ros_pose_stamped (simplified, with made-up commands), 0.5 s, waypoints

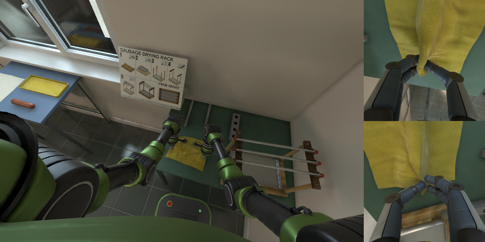R 462 -61 848, 16 -1 -99, 98 -8 16, 0, tips 0 -6 142, 12 9 145, -12 10 145. L 480 143 846, 15 -1 -99, -99 9 -15, 0, tips 0 6 142, 12 -7 145, -12 -7 145. Base. Camera 99 14 1824, 49 10 -86, 20 -98 0
right_pose: {position: {x: 0.4615, y: -0.0615, z: 0.8475}, orientation: {x: 0.734, y: 0.674, z: 0.055, w: 0.058}}
right_gripper: {position: 0.0000}
right_thumb: {thumb_x: 0.0000, thumb_y: -0.0058, thumb_z: 0.1420}
right_index: {index_x: 0.0115, index_y: 0.0087, index_z: 0.1449}
right_middle: {middle_x: -0.0115, middle_y: 0.0098, middle_z: 0.1447}
left_pose: {position: {x: 0.4798, y: 0.1434, z: 0.8457}, orientation: {x: -0.673, y: 0.736, z: -0.053, w: 0.052}}
left_gripper: {position: 0.0000}
left_thumb: {thumb_x: 0.0000, thumb_y: 0.0057, thumb_z: 0.1423}
left_index: {index_x: 0.0115, index_y: -0.0071, index_z: 0.1450}
left_middle: {middle_x: -0.0115, middle_y: -0.0071, middle_z: 0.1453}
base: {forward: 0.0000, left: 0.0000, turn_left: 0.000}

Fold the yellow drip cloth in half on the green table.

right_pose: {position: {x: 0.4636, y: -0.0614, z: 0.8546}, orientation: {x: 0.733, y: 0.673, z: 0.063, w: 0.068}}
right_thumb: {thumb_x: 0.0000, thumb_y: 0.0070, thumb_z: 0.1357}
right_index: {index_x: 0.0115, index_y: -0.0033, index_z: 0.1399}
right_middle: {middle_x: -0.0115, middle_y: -0.0002, middle_z: 0.1407}
left_pose: {position: {x: 0.4818, y: 0.1434, z: 0.8551}, orientation: {x: -0.672, y: 0.735, z: -0.068, w: 0.064}}
left_thumb: {thumb_x: 0.0000, thumb_y: -0.0025, thumb_z: 0.1381}
left_index: {index_x: 0.0115, index_y: 0.0017, index_z: 0.1410}
left_middle: {middle_x: -0.0115, middle_y: 0.0018, middle_z: 0.1412}
base: {forward: 0.0000, left: 0.0001, turn_left: 0.000}
